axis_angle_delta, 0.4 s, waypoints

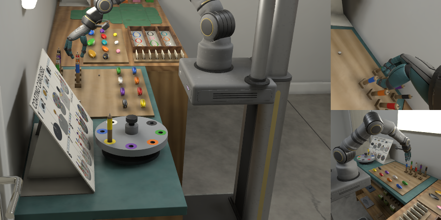R 569 -94 139, 0 0 -100, 98 21 0, 24, tips 13 21 105, 20 57 106, 6 57 105. Base. Camera 529 1759 785, -15 -89 -43, -99 14 5

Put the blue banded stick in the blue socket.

position: 0.1 0.1 -6.7; rotation: 1.00 0.03 0.00 0.5; gripper: 2.4; thumb: 0.0 0.0 0.0; index: 0.0 0.0 0.0; middle: 0.0 0.0 0.0
base: 0.0 0.0 0.0
